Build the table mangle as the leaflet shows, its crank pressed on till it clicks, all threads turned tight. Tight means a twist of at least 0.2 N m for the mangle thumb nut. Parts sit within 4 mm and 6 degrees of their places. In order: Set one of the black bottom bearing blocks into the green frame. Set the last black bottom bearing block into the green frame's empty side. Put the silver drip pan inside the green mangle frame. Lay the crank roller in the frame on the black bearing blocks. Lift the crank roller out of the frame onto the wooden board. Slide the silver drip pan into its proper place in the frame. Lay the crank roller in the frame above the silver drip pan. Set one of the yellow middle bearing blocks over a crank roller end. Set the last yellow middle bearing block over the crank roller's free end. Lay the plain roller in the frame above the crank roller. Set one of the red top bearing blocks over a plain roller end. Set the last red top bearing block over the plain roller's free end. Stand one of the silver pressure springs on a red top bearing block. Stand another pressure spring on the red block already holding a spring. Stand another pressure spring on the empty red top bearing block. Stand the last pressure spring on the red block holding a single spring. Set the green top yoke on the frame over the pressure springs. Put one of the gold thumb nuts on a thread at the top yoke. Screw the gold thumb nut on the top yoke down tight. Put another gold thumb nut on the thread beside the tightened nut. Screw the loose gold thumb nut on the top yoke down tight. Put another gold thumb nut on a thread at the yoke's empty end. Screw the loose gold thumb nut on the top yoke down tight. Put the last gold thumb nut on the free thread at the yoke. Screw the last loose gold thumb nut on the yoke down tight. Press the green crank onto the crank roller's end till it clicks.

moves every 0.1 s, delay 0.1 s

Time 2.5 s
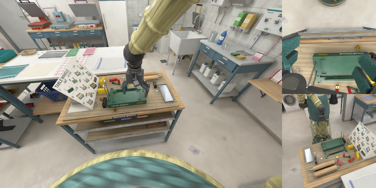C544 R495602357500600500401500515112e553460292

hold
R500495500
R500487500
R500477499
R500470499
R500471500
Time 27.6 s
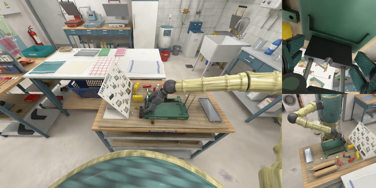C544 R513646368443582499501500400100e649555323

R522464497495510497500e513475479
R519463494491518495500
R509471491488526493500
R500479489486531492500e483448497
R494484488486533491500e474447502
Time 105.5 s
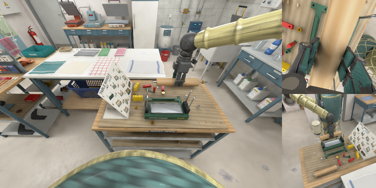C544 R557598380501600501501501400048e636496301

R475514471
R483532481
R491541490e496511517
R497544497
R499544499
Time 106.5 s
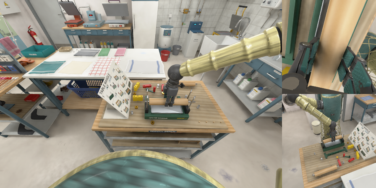C545 R548633368501600500502500400048e629503314

R499502499
hold
hold
hold
R500499500
R500501499500501500500
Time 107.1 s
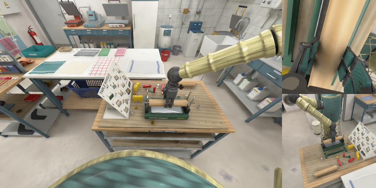C544 R548635369501600500502500400048e628504316

R500503499
R500503500
R500503500e502505502
R499503500
R500503500
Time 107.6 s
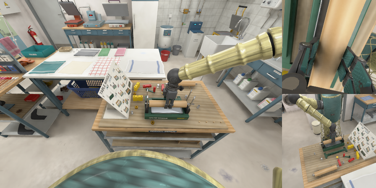C544 R548638368501600500501500400048e628506317

R500503500
R499504499
R499504499
R500503499
R500503500
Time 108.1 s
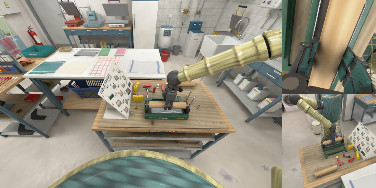C544 R548641368501600500501500400048e628507318

R500502500
hold
hold
R500498500
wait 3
R499500500500500500521
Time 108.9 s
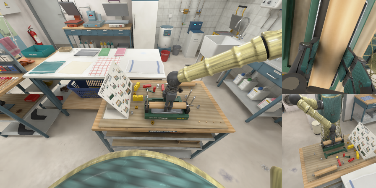C544 R549642369501600500501500400048e627507319

hold
hold
hold
hold
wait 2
R500489500
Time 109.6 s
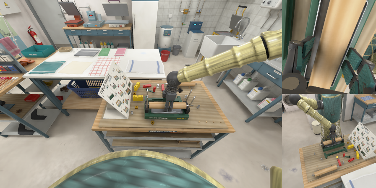C544 R548642369501600500501500400070e627508319

R498477502
R491471512
R482473525e490497505
R475484538500499500500e481506519
R470496545e472512529
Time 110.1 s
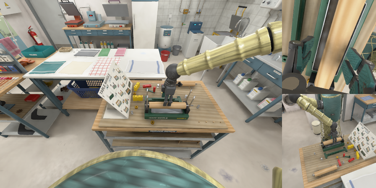C544 R545632374501600500501500400070e625504318

R464502544e465513532
R459503540e462514531
R454503532501499500500e460512529
R449503525e458510526
R446503517501499501500
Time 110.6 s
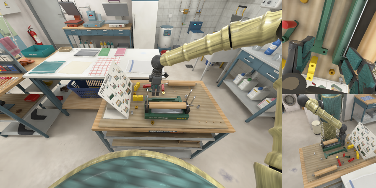C544 R524631395501600500502500400070e607511333

R445503510
R449507506e459508518
R456513504e465512516
R472519503e476513513
R488520501e488511508
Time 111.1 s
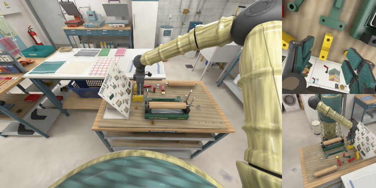C544 R497635400500600500503500400070e585516343

R498512500
hold
R500499500
hold
hold
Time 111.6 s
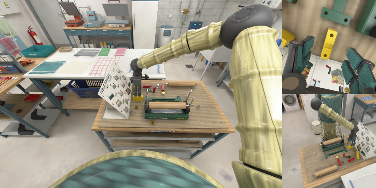C544 R494640400500600500503500400070e581519345

hold
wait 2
R500500500
R501500500
hold
hold
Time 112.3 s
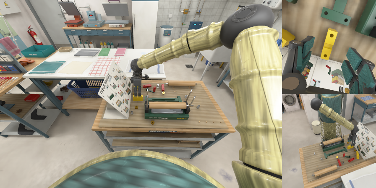C544 R494640400500600500503500400070e581519345

hold
R500508500500500500478
R500517501
R499524501
R499526501
R499523500500499499500e496514507
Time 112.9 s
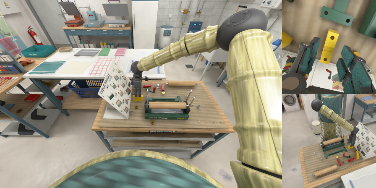C544 R494646401500600500503500400048e580522347

R499516499
R500509499500500500500
hold
R500499500
hold
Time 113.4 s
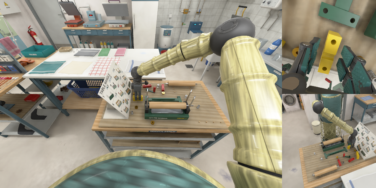C544 R494654400500600500504500400048e578526349

R500499500500500500460
R500500500500500500460
R500500500500500500465
hold
hold
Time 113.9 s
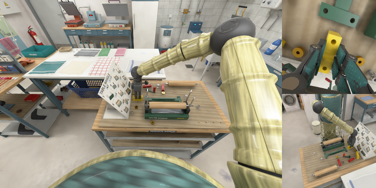C544 R494654401500600500504500400023e578526349

hold
R500489500
R500476500
R500461500e508480490
R499453498e510478488
R500447500e509474485
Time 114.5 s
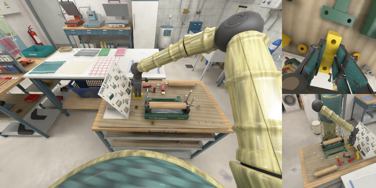C544 R494645401500600500504500400023e580521347

R500446500e508475485
R499445500e508476485
R499446499e506477485
R501446499500502500500e506476483
R503448496500507500500e506475481
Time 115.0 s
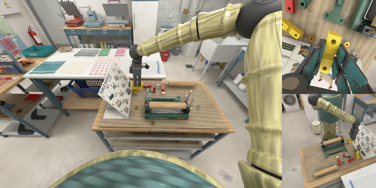C544 R494616401500600500503500400023e585508338

R508457485500522500500e505468476
R514469475499538500500e504462470
R518481470499547500500e502460466
R518489469500550500500e499462465
R518492469500550500500
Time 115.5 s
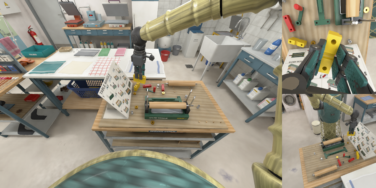C544 R500596392500600500455500411023e588489324

R518492468499550500500
R518492469499548500500
R517494472500544500500e488469465
R512501480500533500500
R507507488499521500500
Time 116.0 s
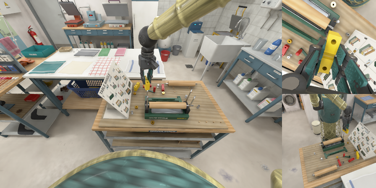C544 R510592376500600501402500480023e584470304

R503507496499510500500
hold
hold
R500499499
hold
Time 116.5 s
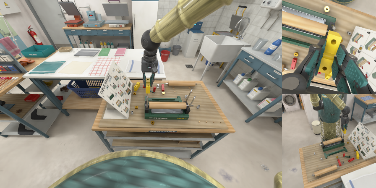C544 R512594373500600500400500499023e581467301

hold
hold
hold
R500499498
R500500496
R499500495
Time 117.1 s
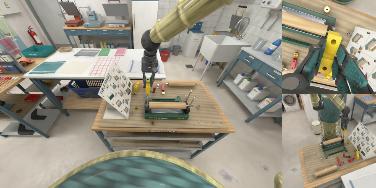C544 R512594372500600500400500499023e581467300

R499501494
R499501494
R500500495
R500501495
R500503495
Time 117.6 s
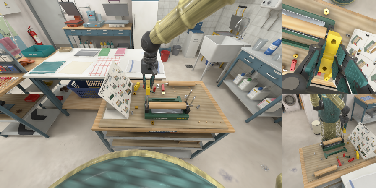C544 R512595369500600500400500499023e581466299

R500505496
R500505499500500499500
R499505500
R499505500
R500505500
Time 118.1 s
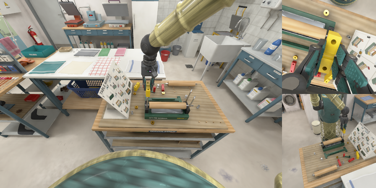C544 R512598368501600500400501499023e579466299

R500505500
R500505500
R500505500
R500505500e502504504
R500505500e502504504
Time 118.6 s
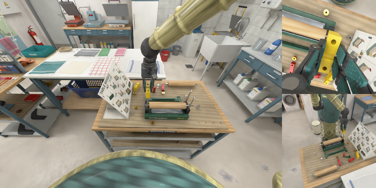C544 R512601368501600500400501499023e578467301

R500505500e500502503
R500505499e498501503
R499505499e498501503
R499504500e499501502
Re499501500
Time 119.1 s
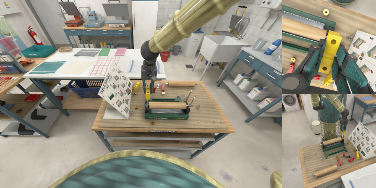C544 R512604368501600500400501499023e578468303

hold
hold
R500508500
R500519500
R500528500
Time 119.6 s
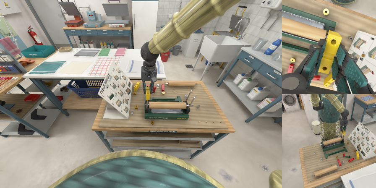C544 R512606368501600500400501499023e577469304

R500532500
R500533499
R500532500e490513519
R500527500
R500521500
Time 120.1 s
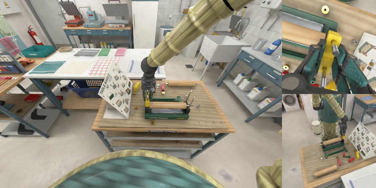C544 R512624368501600500400501499023e571475312

R500515500
R500510499
R499505499
hold
hold
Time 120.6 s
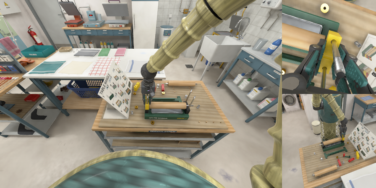C544 R512630368501600500400501499023e568478316

R500499500
R500500500500500500532
hold
hold
hold
hold
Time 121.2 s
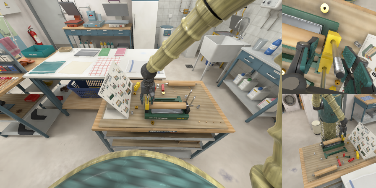C544 R512630368501600500400501499056e568478316

hold
R500488500
R500477503500501500500
R502473516500503500500
R504478531500505500500e513504502
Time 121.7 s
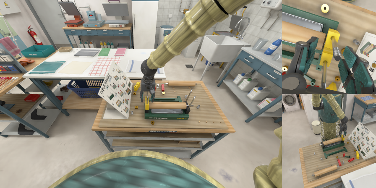C544 R512624369501600500400501500056e569476314

R505491546500506500500e509515515
R505505553499507500500
R503511555500508500500
R499512555501508500500
R492512554501508500500e487530529
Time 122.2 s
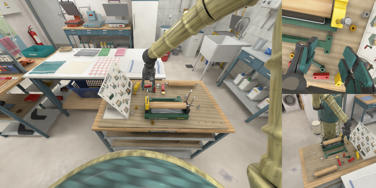C544 R514622395501600500401501513056e571484322

R487512553501508500500e484533529
R480512551501508500500
R474512549501508500500
R468511546501508500500
R467512543501508500500
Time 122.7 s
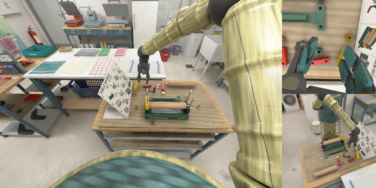C544 R503628422500600499404501527056e561501337

R469516538501507500500
R474521532501505500500
R483523520501504500500e484531514
R492521508
R498513502
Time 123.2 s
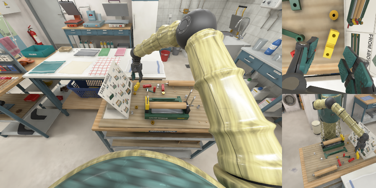C545 R491638438501600499407501537056e546521347

hold
hold
hold
hold
hold
R500508500500500500492
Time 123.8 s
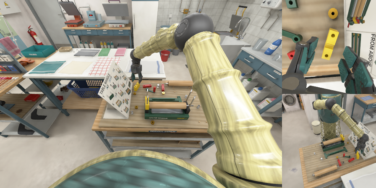C544 R490640438500600500407500537056e545523348

R499517500
R499525500
R499526501501500500500
R499522501
R500516500
